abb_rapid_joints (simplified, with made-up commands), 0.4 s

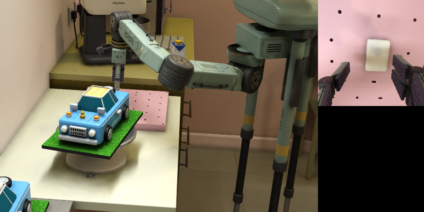R joints -31 102 73 106 -106 -98 117, 651 -203 960, 2 -8 -100, -26 -96 7, 70. Torso joints 612. Base. Camera 1088 1668 1662, -29 -88 -38, -96 29 5
MoveAbsJ [-31.0,101.8,72.7,105.9,-106.1,-98.2,116.7], v10, fine, tool0;
g_MoveTo 70.3;
Set_torso [612.0];
Set_base [0.0,0.0,0.0];

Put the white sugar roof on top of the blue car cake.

MoveAbsJ [-25.2,102.1,76.4,102.7,-105.2,-100.5,118.1], v80, fine, tool0;
